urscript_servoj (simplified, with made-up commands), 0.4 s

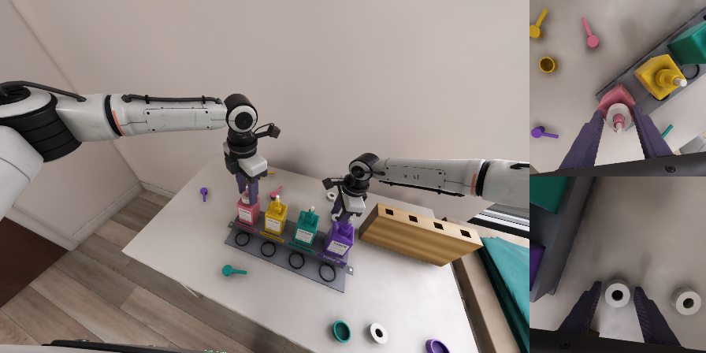R joints 87 32 -118 76 -85 61 -46, 528 -223 15, 0 0 -100, 100 -2 0, 53. L joints 96 24 -101 90 95 -82 -162, 486 91 168, 0 0 -100, -73 -69 0, 47. Torso joints 395. Base. Camera 151 8 587, 71 7 -70, 10 -100 0
right: servoj([1.5203, 0.5572, -2.0536, 1.3224, -1.4799, 1.0616, -0.7950])
right: rq_move(150)
left: servoj([1.6751, 0.4230, -1.7544, 1.5622, 1.6657, -1.4326, -2.8322])
left: rq_move(162)
set_torso([0.395])
set_base([0.000, 0.000, 0.0000])

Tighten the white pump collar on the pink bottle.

left: servoj([1.7017, 0.4192, -1.7851, 1.5606, 1.6933, -1.4146, -2.0708])
left: rq_move(192)
